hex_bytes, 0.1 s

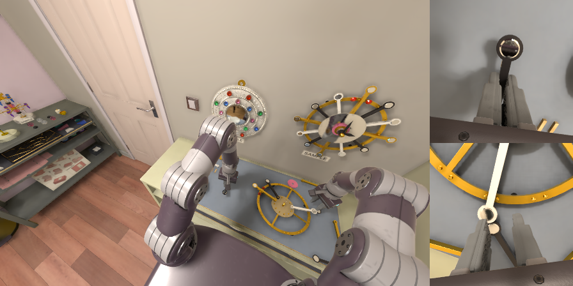R 512 732 293, 0 100 0, -24 0 97, 30. L 68 743 409, -1 100 0, -95 -1 30, 9. Base. Camera 1607, 0 71 71, 100 0 0

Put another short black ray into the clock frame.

7707CF7F18027FB70AA7383868F7E8800800975FFF800800800
